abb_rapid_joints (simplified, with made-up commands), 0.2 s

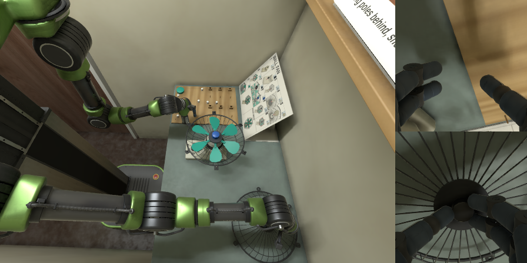R joints -2 47 48 -13 -60 -158, 783 -218 88, -5 2 -100, -95 30 5, 14, tips 0 -16 144, 12 15 146, -12 14 147. L joints 1 -15 125 -38 -75 -108, 457 294 60, 34 1 -94, 36 92 14, 40, tips 0 29 146, 12 -28 147, -12 -28 146. Torso joints 609. Base. Camera 498 -269 877, -1 51 -86, 100 3 0
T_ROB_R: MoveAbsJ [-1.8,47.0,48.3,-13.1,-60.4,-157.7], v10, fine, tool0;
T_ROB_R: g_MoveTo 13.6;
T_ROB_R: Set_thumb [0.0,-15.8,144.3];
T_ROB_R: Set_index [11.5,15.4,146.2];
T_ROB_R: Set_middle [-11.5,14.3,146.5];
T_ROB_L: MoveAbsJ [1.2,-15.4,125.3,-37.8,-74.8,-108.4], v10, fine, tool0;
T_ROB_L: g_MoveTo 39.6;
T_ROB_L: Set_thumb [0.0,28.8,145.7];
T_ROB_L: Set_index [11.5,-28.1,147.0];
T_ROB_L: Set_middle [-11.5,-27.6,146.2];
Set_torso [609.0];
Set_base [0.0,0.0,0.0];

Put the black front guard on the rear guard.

T_ROB_R: MoveAbsJ [-4.8,42.2,63.3,-13.9,-70.9,-157.3], v300, fine, tool0;
T_ROB_R: g_MoveTo 0.0;
T_ROB_R: Set_thumb [0.0,2.5,136.2];
T_ROB_R: Set_index [11.5,-1.0,139.6];
T_ROB_R: Set_middle [-11.5,-1.6,140.2];
T_ROB_L: MoveAbsJ [1.2,-15.4,125.3,-37.8,-74.7,-108.4], v10, fine, tool0;
T_ROB_L: g_MoveTo 39.0;
T_ROB_L: Set_thumb [0.0,28.2,144.9];
T_ROB_L: Set_index [11.5,-27.7,146.5];
T_ROB_L: Set_middle [-11.5,-27.2,146.2];
Set_base [0.0,-0.1,0.0];
